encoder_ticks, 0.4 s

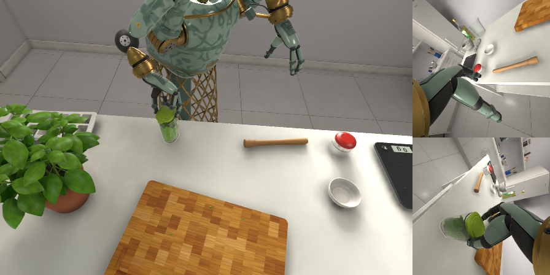R joints 154 -9 -76 134 -102 74 23, 285 -338 1012, 22 -27 -94, 83 56 4, 30, tips 12 10 105, 13 69 106, 5 37 54. L joints 140 10 75 90 103 78 -104, 402 -5 1090, 0 0 -100, -100 0 0, 81, tips 13 10 103, 18 -89 104, 3 -89 105. Torso joints 647. Camera 677 -586 1505, -41 44 -80, 68 73 6
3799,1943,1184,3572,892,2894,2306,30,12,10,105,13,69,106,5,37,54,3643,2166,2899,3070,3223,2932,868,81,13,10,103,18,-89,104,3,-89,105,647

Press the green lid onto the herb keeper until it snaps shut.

3765,1904,1199,3557,884,2874,2349,15,14,18,104,14,62,105,5,37,54,3644,2165,2900,3070,3223,2932,868,81,13,10,103,18,-89,104,3,-89,105,647
